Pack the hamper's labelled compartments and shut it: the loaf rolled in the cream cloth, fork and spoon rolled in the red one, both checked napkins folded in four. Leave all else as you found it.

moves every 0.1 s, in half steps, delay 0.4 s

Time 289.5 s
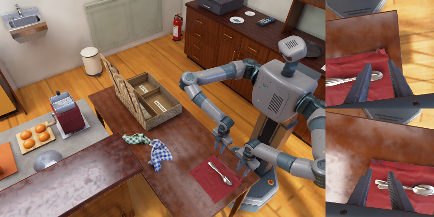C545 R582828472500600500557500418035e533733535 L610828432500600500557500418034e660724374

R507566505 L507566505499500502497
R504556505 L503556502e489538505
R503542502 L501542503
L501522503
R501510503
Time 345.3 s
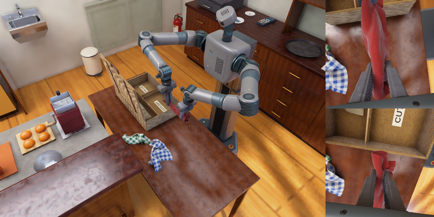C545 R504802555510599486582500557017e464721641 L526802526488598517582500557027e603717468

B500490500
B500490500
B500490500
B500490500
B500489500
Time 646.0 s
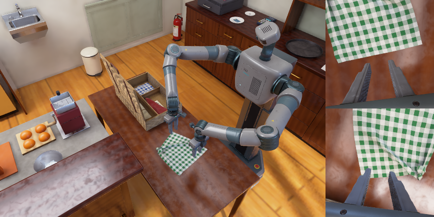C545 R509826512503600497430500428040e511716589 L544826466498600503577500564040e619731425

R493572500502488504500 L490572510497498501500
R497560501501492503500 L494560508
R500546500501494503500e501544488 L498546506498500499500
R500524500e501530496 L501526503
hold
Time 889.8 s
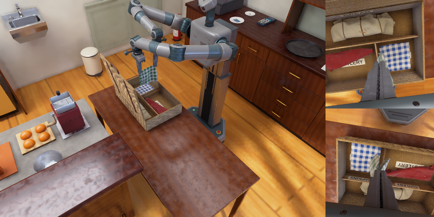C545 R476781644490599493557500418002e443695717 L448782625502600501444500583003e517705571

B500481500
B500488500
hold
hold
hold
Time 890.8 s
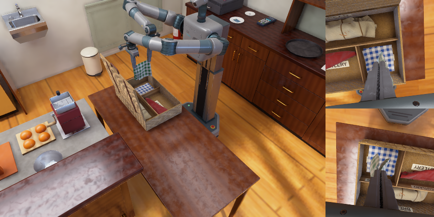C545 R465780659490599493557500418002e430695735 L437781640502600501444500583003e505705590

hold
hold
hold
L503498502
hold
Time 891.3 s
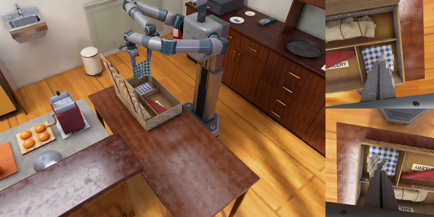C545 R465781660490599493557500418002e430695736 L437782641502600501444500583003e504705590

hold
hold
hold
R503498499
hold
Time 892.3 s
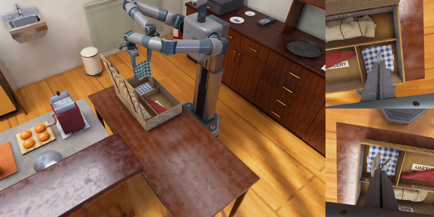C545 R465781660490599493557500418002e430695736 L437782641502600501444500583003e504705590

hold
hold
hold
hold
hold
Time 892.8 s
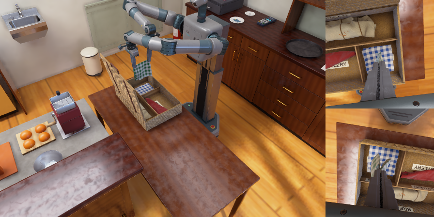C545 R465781660490599493557500418002e430695736 L437782641502600501444500583003e504705590

hold
hold
hold
hold
hold
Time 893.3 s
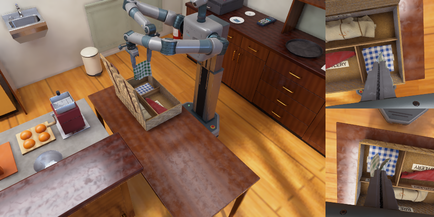C545 R465781660490599493557500418002e430695736 L437782641502600501444500583003e504705590

hold
hold
hold
hold
L503498499
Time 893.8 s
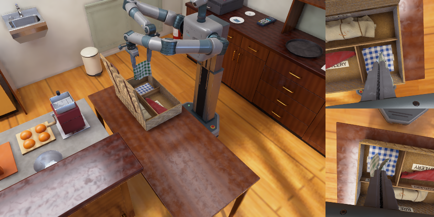C545 R465781660490599493557500418002e430695736 L437782641502600501444500583003e504705590

R499502504 L501502503
R497508508 L497508508
R491516513 L493514514
R488522518 L488520518
R486526520 L488524518
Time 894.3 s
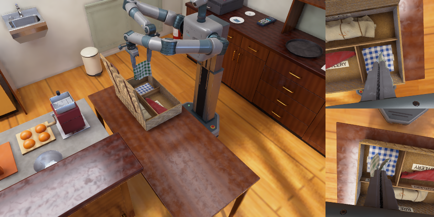C545 R465781660490599493557500418002e430695736 L437782641502600501444500583003e504705590

R488526518 L488526518
R489526516 L490526518501498503500
R491528516 L491528516
R491532516 L491530516
R493532514 L493532514
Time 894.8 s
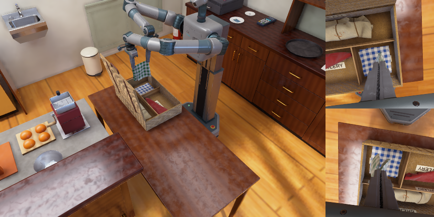C545 R462785663491599493557500418002e429699740 L434786644502600501444500583003e502708594

R493532514 L493532514
R494532513 L494532513
R494532515 L494532515
R494532515 L494532515
R494532515 L493532514
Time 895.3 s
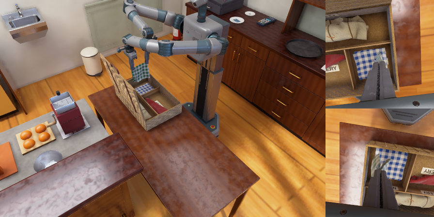C545 R459792667490599493557500418002e428704744 L431792648501600501443500582003e500712597

R493530514e499518512 L493530514
R493532514 L493532514
R493532514 L494532513
R494532513 L495532511
R495532511 L495532511
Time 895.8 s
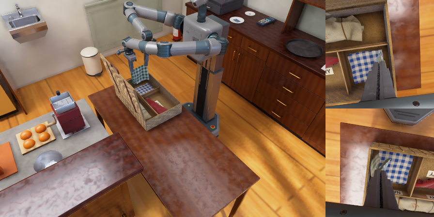C545 R457799670490599493557500418002e427710747 L429800651501600501443500582003e498717601

R496534509 L496534512
R497534508 L498534511
R498528506 L498528506
R499520504 L501522503
R502510501
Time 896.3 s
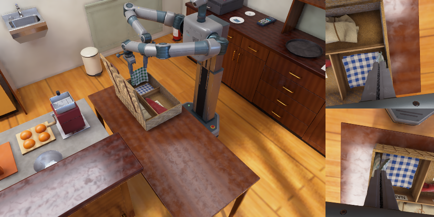C545 R455806673490599493557500418002e427714750 L427807654501600501443500582003e496722605

hold
R504500501
hold
hold
R503498499
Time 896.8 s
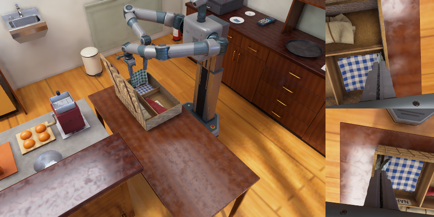C545 R454812674490599493557500418002e426718751 L426813655501600501443500582003e495726607

hold
R504500498 L504500501
R504504498 L504504501
R504508498 L504510501
R504510498 L504510498
R506510495 L506510495
R508508491 L507508493
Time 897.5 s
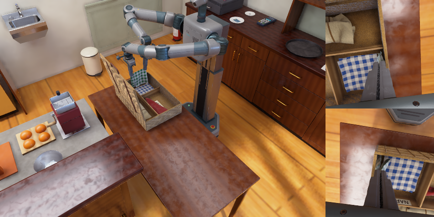C545 R454812674490599493557500418002e426718751 L426813655501600501443500582003e495726607

R510508490 L510508492499502497500
R510508490 L510508492
R510506490 L510506492
R510502490 L510502490500500500500
R511500488 L511500488
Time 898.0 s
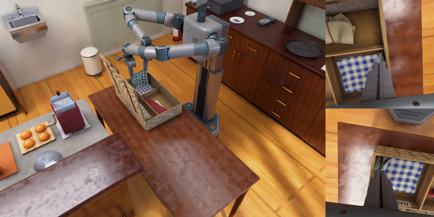C545 R455814673490599493557500418002e426720749 L427815654501600501443500582003e495728606

R511500488 L512498486
R511500488 L512498486
R511500488 L511498488
R511500488 L512500489
R511500488 L512500489
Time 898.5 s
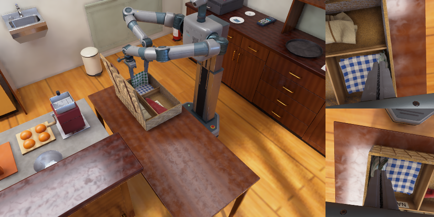C545 R456816671490599493557500418002e425721746 L428817652502600501444500583003e495728605

R511500488e499496480 L512500486
R511500488 L512500486
R511500488 L511502488
R511502488 L511502488
R512502489 L511502488
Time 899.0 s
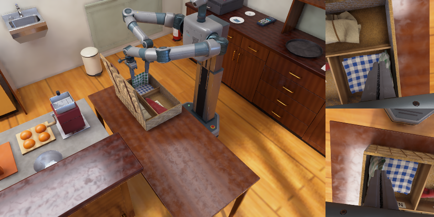C545 R458816668490599493557500418002e425721742 L430817650502600501444500583003e496728602

R512502489 L512502489
R511502488 L511502488
R511502488 L511502488
R511504488 L511502488
R512504489 L512502489
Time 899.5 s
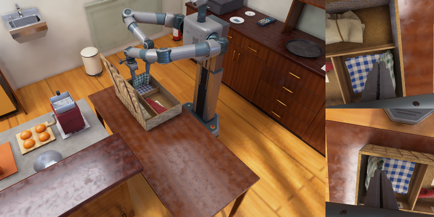C545 R460817666490599493557500418002e424721738 L432818647502600501444500583003e497728599

R512504489 L512502489
R511504488 L511502488
R511504488 L511502488
R510504490 L511504488
R510504490 L510504490
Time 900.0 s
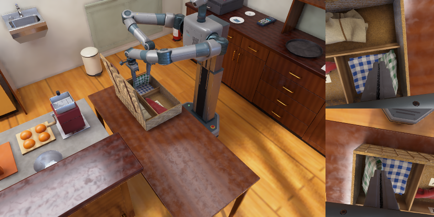C545 R462818664490599493557500418002e424722734 L434819645502600501444500583003e498728596

R510504490 L510506490
R511504488 L510506490
R511506488 L511506488
R510506490 L511504488
R510506490 L511504491
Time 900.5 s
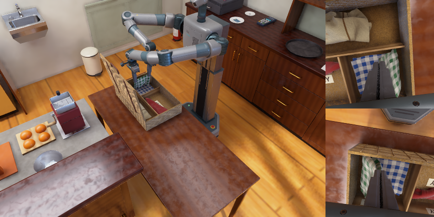C545 R463819661490599493557500418002e424723731 L435820642502600501444500583003e499728593

R510506490 L510506492
R510506490 L510506492
R508506491 L510508490
R508506491 L510506490
R508508491 L510508490
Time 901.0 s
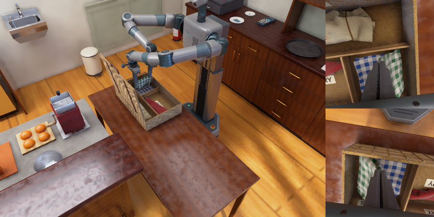C545 R465821659490599493557500418002e424725727 L437821640502600501444500583003e500728591

R510508490 L510508490
R511508491 L510508490
R511508491 L510508490
R508508491 L508506491
R508508491 L508508491
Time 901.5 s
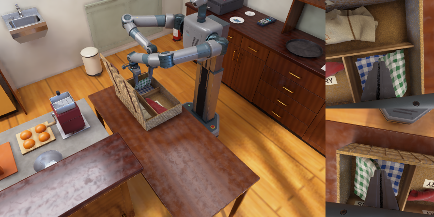C545 R466823657490599493557500418002e424726724 L438823638502600501444500583003e501729589

R507508493 L507508493
R507510493e502504487 L508508491
R508510491 L508508491
R508510491 L508508491
R508508491 L508508491
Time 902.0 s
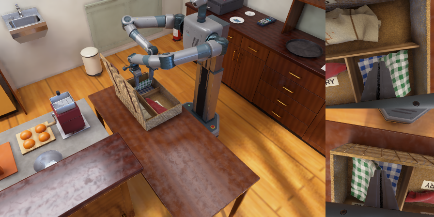C545 R467825655490599493557500418002e424728721 L439826636502600501444501583003e502730587

R507510493 L509510494
R507510493 L509510494
R507510493 L507510493
R507510493 L507510493
R507510493 L508510491
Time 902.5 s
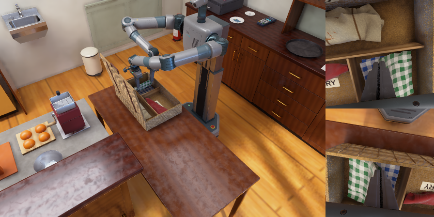C545 R468827653490599493557500418002e425729718 L441828635502600501444500583003e503732585

R507510493 L508510491
R507510493 L507510493
R507510493 L507510493
R507510493 L507508493
R509510494 L507508493
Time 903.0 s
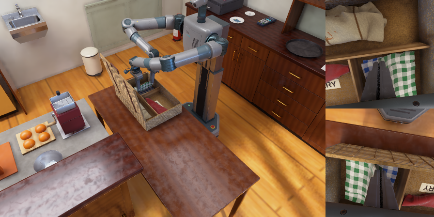C545 R469830652490599493557500418002e425731716 L442831633502600501444501583003e503733584

R510510492 L507508493
R508510491 L509510494
R507510493 L507510493
R507510493 L507510493e500506500
R506510495 L507510493
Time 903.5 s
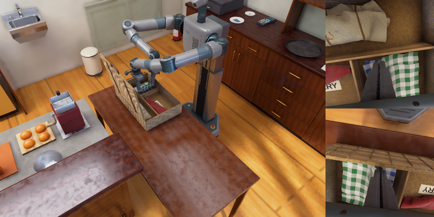C545 R470832651490599493557500418002e425734714 L443833632502600501444500583003e504734583

R507510493 L509510494
R507510493 L509512494
R507510493 L507510493
R507510493 L507510493
R506510495 L507510493
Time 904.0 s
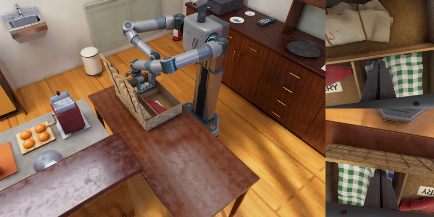C545 R471835649490599493557500418002e426736712 L444835630502600501444501583003e505735582

R506510495 L507510493
R506510495 L507510493
R507510493 L506510495
R507512493 L506510495
R507512493 L506510495
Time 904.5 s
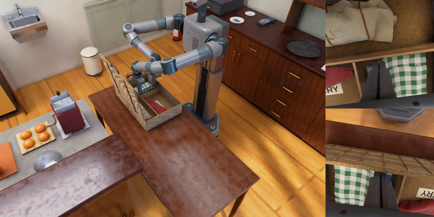C545 R472838648490599493557500418002e426738710 L445838629502600501444500583003e505737581

R506510495 L507510493
R506510495 L507510493
R506510495 L507512493
R506512495 L506512495
R506508495 L505508496
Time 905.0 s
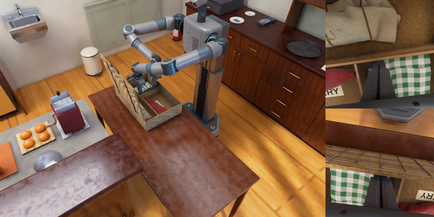C545 R473840646490599493557500418002e427740708 L445841628502600501444500583003e506738580

L504504498
R503500499
hold
hold
hold
